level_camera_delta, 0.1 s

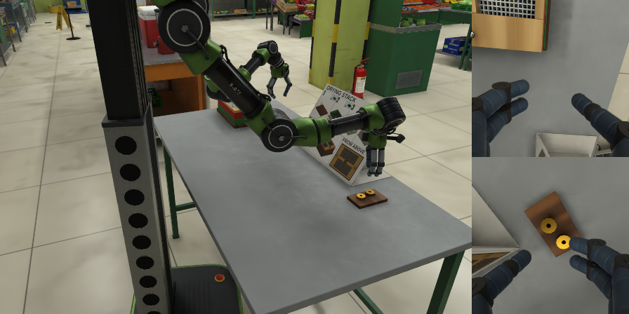R 451 621 1101, 0 100 0, -7 0 -100, 42, tips 0 -30 146, 12 29 147, -12 29 147. L 207 581 1779, 0 100 -1, 94 1 35, 47, tips 0 33 145, 12 -31 146, -12 -32 147. Base. Camera 746, -1 46 89, 100 1 0

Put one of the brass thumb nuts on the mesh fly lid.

R504502498500500500499t500500500i500500500m500500500 L504500498500500500499t500500500i500500500m500500500
